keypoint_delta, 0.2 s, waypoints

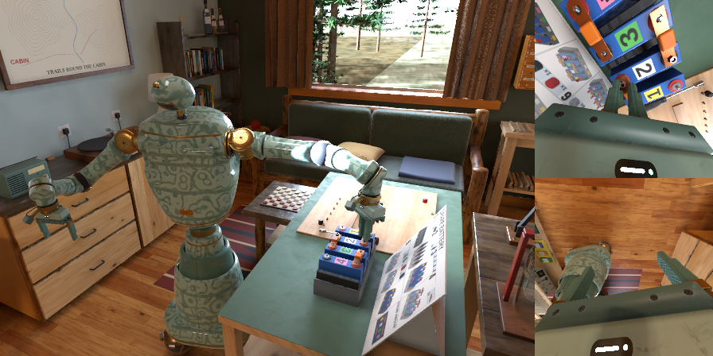R -814 754 1164, 1 100 9, -98 0 17, 110. L 299 645 971, -2 100 0, -38 -1 92, 15. Base. Camera 802, -1 41 91, 100 2 0

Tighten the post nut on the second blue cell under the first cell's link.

R500500500500500500500500500 L500505500491500493510500505 B500500500
